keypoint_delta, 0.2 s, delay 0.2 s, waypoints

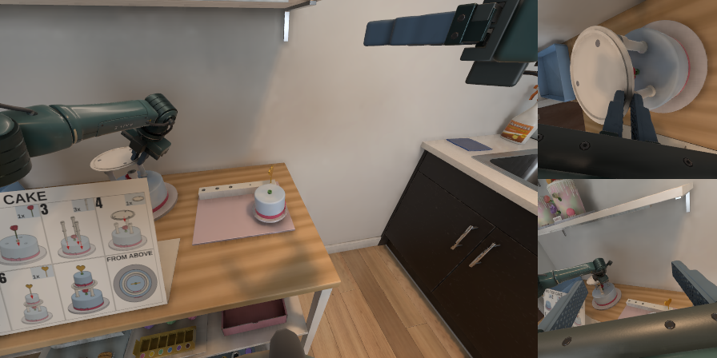R 157 7 295, -65 7 75, 76 4 65, 110. L -398 321 538, -63 76 16, 74 65 -17, 11. Base. Camera 528, 0 59 80, 100 0 0

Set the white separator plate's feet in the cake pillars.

R499500500 L502519504495495504511509501 B500500500
